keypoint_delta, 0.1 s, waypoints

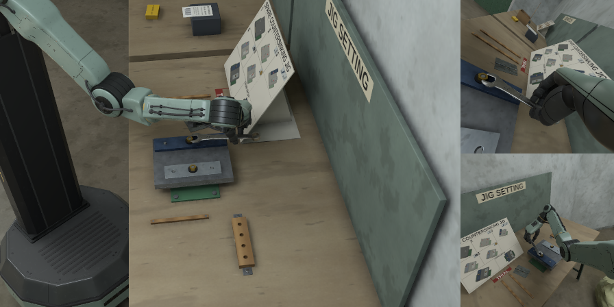R 14 1122 1227, 13 98 11, 14 -13 98, 11, tips 19 40 148, 31 70 150, 7 70 149, -14 52 68. Base. Camera 1223, 0 70 72, 100 0 0

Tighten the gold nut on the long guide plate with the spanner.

R496500500502499511498501489t503525491i497485495m500489495r500499500 B500500500
